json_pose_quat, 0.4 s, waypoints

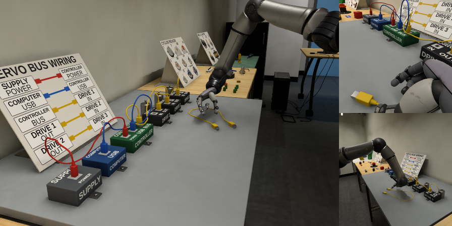R 386 -365 868, -5 72 -69, 100 7 0, 22, tips 13 15 105, 12 63 105, 5 37 62, -8 34 56. Base. Camera 735 638 1209, -18 -93 -31, -98 19 0
{"arm": {"position": [0.386, -0.365, 0.868], "rotation": [0.287, -0.626, -0.673, -0.269], "gripper": 0.022, "thumb": [0.013, 0.015, 0.105], "index": [0.012, 0.063, 0.105], "middle": [0.005, 0.037, 0.062], "ring": [-0.008, 0.034, 0.056]}, "base": [0.000, 0.000, 0.000]}

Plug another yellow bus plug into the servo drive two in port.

{"arm": {"position": [0.383, -0.327, 0.841], "rotation": [0.294, -0.613, -0.682, -0.269], "index": [0.013, 0.063, 0.105]}}
